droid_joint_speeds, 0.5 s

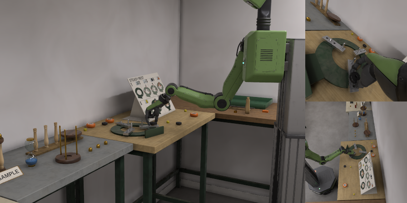R joints 20 5 88 -72 8, 598 -201 37, 0 0 -100, 99 -14 0, 5, tips -2 34 124, 32 63 125, 6 44 69, -10 42 61. Torso joints 816. Base. Camera 377 1797 537, 11 -98 -18, -99 -11 1

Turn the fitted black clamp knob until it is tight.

[0.00, 0.00, 0.00, 0.00, 0.00, 1.00, 0.017, -0.002, -0.003, -0.008, 0.001, -0.004, 0.000, 0.000, 0.000, 0.000, 0.000, 0.000, 0.000, 0.000, 0.000, 0.000]
